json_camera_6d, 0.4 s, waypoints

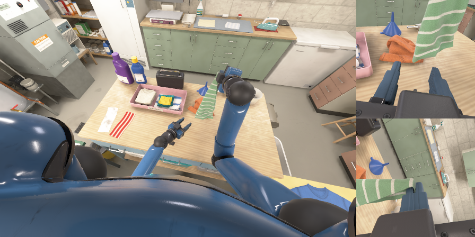R 206 -207 547, 6 -58 81, 24 -78 -58, 2. L 51 25 764, 64 -47 61, 75 57 -35, 49. Base. Camera 851, 0 -53 -85
{"right": {"position": [0.206, -0.207, 0.547], "rotation": [-0.968, -0.233, -0.090, 0.242, -0.780, -0.578], "gripper": 0.002}, "left": {"position": [0.051, 0.025, 0.764], "rotation": [0.183, -0.678, -0.712, 0.747, 0.566, -0.348], "gripper": 0.049}, "base": [0.000, 0.000, 0.000]}

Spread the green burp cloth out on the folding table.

{"right": {"position": [0.206, -0.207, 0.546], "rotation": [-0.968, -0.233, -0.090, 0.241, -0.779, -0.579], "gripper": 0.000}, "left": {"position": [0.051, 0.025, 0.764], "rotation": [0.181, -0.677, -0.713, 0.747, 0.566, -0.348], "gripper": 0.049}, "base": [0.000, 0.000, 0.000]}
